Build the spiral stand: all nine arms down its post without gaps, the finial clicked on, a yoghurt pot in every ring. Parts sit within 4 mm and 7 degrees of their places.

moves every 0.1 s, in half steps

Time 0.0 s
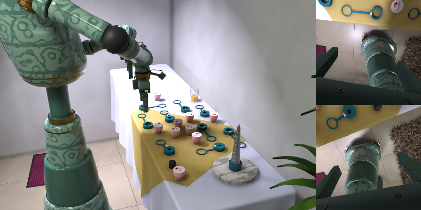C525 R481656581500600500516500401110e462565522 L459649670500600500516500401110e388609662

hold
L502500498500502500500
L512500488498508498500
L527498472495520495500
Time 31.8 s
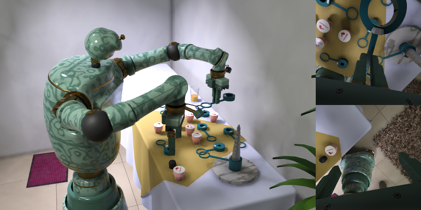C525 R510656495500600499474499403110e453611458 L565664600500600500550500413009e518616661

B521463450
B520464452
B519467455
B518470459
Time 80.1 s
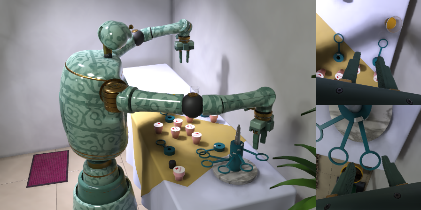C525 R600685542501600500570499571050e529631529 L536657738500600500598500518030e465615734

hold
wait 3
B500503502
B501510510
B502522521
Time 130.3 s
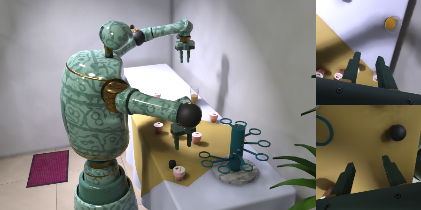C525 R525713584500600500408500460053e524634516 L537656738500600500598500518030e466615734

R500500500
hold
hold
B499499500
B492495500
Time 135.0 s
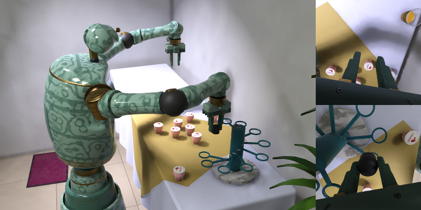C525 R559672557499600501409500459034e510614504 L522657724500600500598500519030e451615719

R556444483
R535464489
R515484495
hold
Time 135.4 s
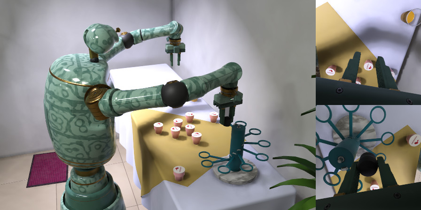C525 R568664555500600501409500459034e511610510 L522657724500600500598500519030e451615719

R500500498
hold
hold
hold
R498500500
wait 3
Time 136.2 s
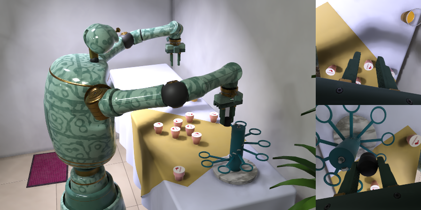C525 R568664555500600500409500459034e511610510 L522657724500600500598500519030e451615719

R507498505
R518500509
R534500516
R546500520
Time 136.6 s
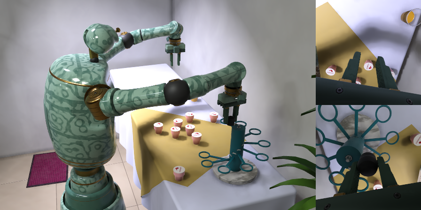C525 R573664557500600500409500459034e513611515 L522656724500600500598500519030e451615719

R549500521
R545502520
R531502512
R516502507
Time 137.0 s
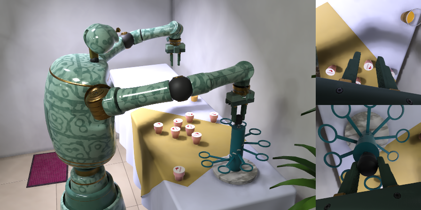C525 R581665561500600500409500459034e517613527 L522657725500600500598500519030e451615719

hold
hold
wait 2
R502504498
R501508496498500500500
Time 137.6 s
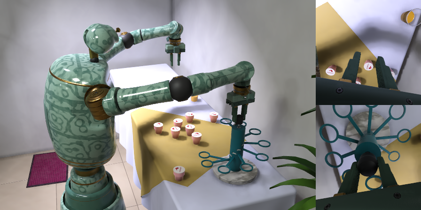C525 R582665561500600500409500459034e517613528 L522657724500600500598500519030e451615719

R500514498
R500518498
R500518498
R498514498
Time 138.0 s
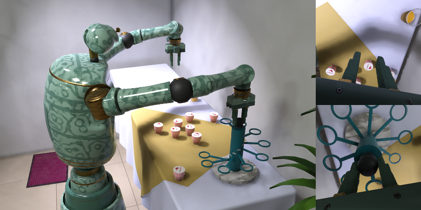C525 R582669560500600499409500459034e517615528 L522657724500600500598500519030e451615719

R498510500
R500508500
hold
hold
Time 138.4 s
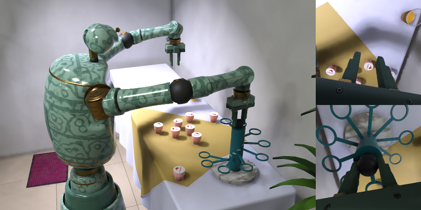C525 R582670560500600499409500459034e517616528 L522656724500600500598500519030e451615719

hold
R498510498
R498514498
R498522498
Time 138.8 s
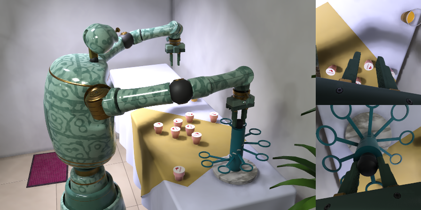C525 R582670560501600499409501459034e517616528 L522656724500600500598500519030e451615719

R500528498
R500532498
R500536498
hold
hold
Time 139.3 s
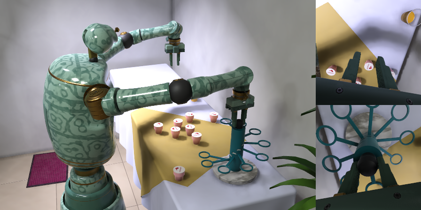C525 R582670560502600499409501459034e517616528 L521656725501600499598500519030e451615719

R500526498
R500516498
R500508498
R500500498
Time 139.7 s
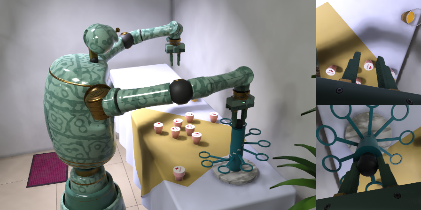C525 R582670560501600500409501459034e517616527 L522657724500600500598500519030e451615719

R500498498
hold
hold
R500498498500500502520
hold
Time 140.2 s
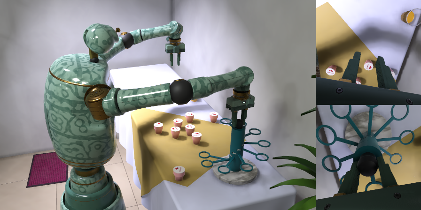C525 R582670560501600500409501459034e517616527 L522656724500600500598500519030e451615719

hold
hold
hold
hold
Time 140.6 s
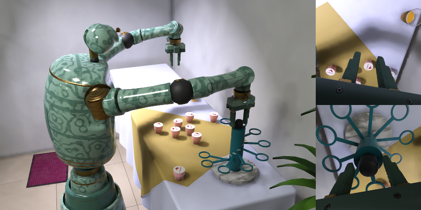C525 R582670560500600500409500459054e517616527 L522656724500600500598500519030e451615719

R498496500
R498490500
R498482500
R498472498
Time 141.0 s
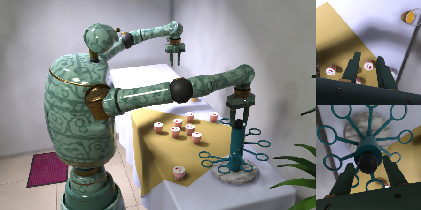C525 R582667560500600500409500459054e517615528 L522656724500600500598500519030e451615719

R498464498
R498458500
R492460500500498500500
R475466495498494500500
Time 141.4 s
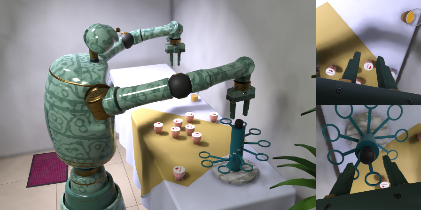C525 R581659560500600500409500458054e516611529 L522657725500600500598500519030e451615719

R448478485498488500500
R419492481500482500500
R402516478502478500500
R398544477500476502500
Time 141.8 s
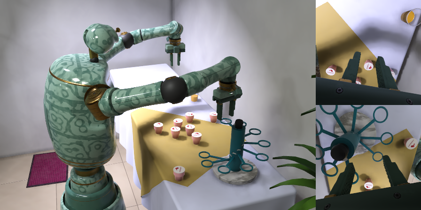C525 R564660556501600500416501446054e510607511 L522656724500600499598500519030e451615719

R398570479500476502512
R404588479500478502500
R406598479500480502500
R408598479500480502500
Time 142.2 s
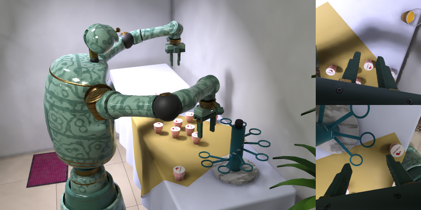C525 R544679552501600499425500434066e504615495 L522656724500600499598500519030e451615719

R408600479500480502500
R411598480500480502500
R413594482500480502500
R419586483502482502500
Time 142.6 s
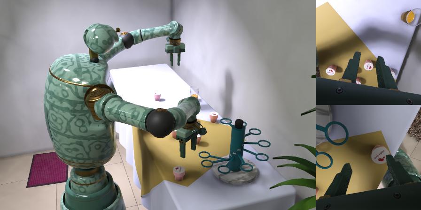C525 R526699548500600499436500423066e498625486 L522656724500600499598500519030e451615719

R436568486502486502500e482522479
R455546490500490500500e490512488
R475524497500494500500
R489510498
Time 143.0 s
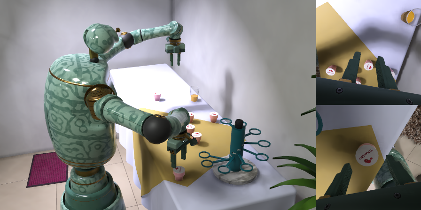C525 R517708547500600500441500419066e495629482 L522656724500600500598500519030e451615719

hold
hold
hold
hold
R501514504
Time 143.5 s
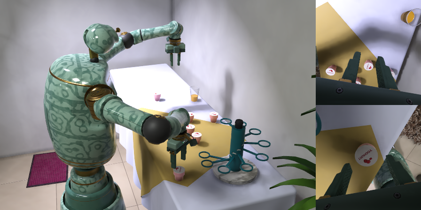C525 R517709547500600500441500419066e495629482 L522656724500600500598500519030e451615719

R500532508
R499550506
R499556504500500500497
R498542502
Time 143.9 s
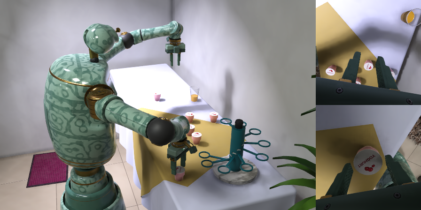C525 R517719548500600500441499419063e498633485 L522657724500600500598500519030e451615719

R500524500500500500497
hold
R498502500500498498497
hold
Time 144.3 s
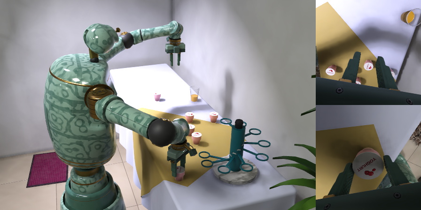C525 R517721548500600499441500419057e499634486 L522656724500600500598500519030e451615719

R500498500502500500497
hold
R500500500500500500497
R498500500
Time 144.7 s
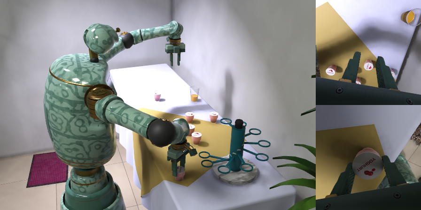C525 R518721548500600500441500419052e499634486 L522656724500600500598500519030e451615719

R498500498500500500497
hold
R500498500
R502490502
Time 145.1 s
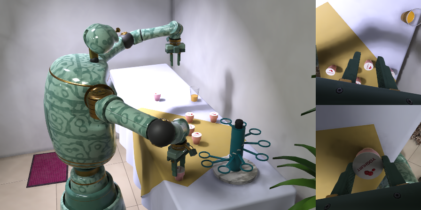C525 R517721548500600500441500419051e499634486 L522656724500600500598500519030e451615719

R507476507500498500500
R517460517500496500500
R532450531500492500500
R552444547500488500500
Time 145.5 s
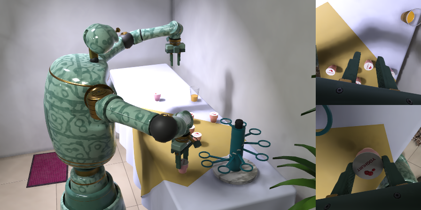C525 R523712553500600500445500417051e501631488 L522656724500600500598500519030e451615719

R568442560498484500500
R581452570500480500500
R584466576500478500500
R576480569500482500500
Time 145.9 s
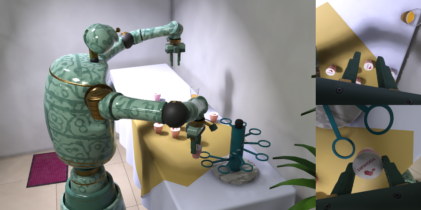C525 R540703568499600499458499409051e511626503 L522656724500600500598500519030e451615719

R564488559502484498500
R544496540502488498500
R529498525500492498500
R514500512
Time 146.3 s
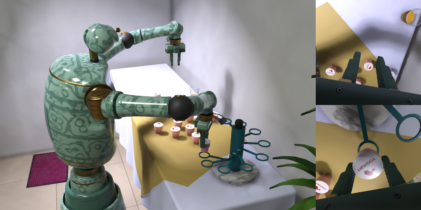C525 R549702576500600499465499406051e516626515 L522656724500600500598500519030e451615719

hold
hold
hold
hold
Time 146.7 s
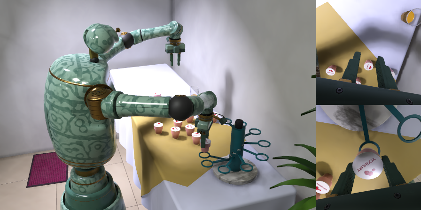C525 R549703576500600499464500407051e516626515 L522656724500600500598500519030e451615719

R497510496
R497522493502500500500
R497534493
R497540496
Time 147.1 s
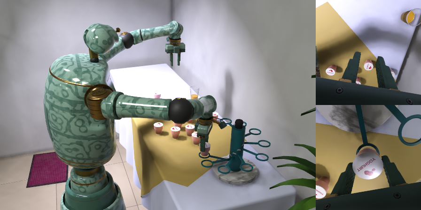C525 R549708574500600500464500407051e516629514 L522656724500600500598500519030e451615719

R498540500
R500534500
R498524500
R498514498
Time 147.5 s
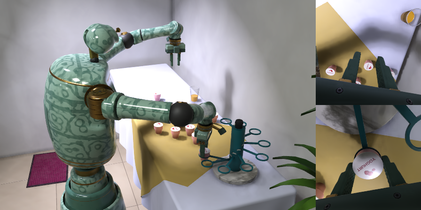C525 R548715575500600500465500406051e516633516 L522656724500600500598500519030e451615719

hold
hold
hold
R500504498500500502516
hold
